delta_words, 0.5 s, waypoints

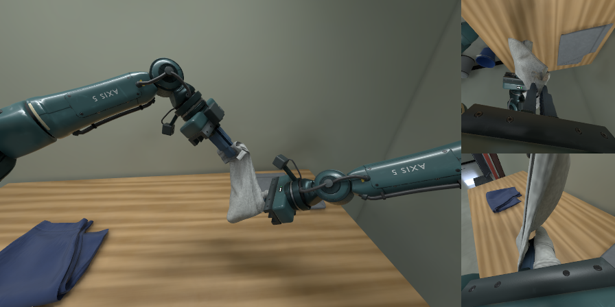R 45 333 346, -76 55 35, 36 -8 93, 4. L 0 192 384, 63 78 1, 27 -23 93, 8. Base. Head -5 28. Camera 1350, 0 46 89, 100 0 0

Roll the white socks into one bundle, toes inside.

R near 1 tipaway 16 ccw 12 tipright 7 close 4 L right 21 down 19 away 18 tipnear 1 cw 1 close 3 B500500500
